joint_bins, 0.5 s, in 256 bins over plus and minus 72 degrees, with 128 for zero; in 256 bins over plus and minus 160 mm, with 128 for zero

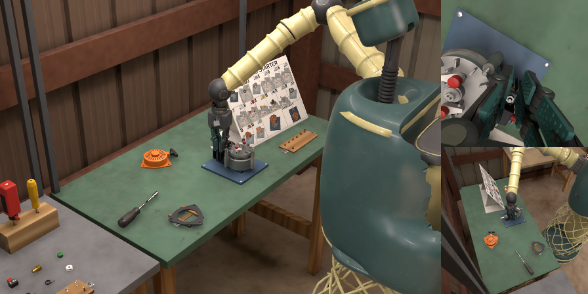R joints 118 30 42 105 -70 -54 -43, 730 -143 106, -1 -1 -100, 98 19 -1, 14. Torso joints 707. Base. Camera -509 1472 1279, 53 -69 -50, -79 -61 0

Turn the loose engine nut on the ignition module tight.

128 128 128 128 128 128 127 1 128 128 128 128
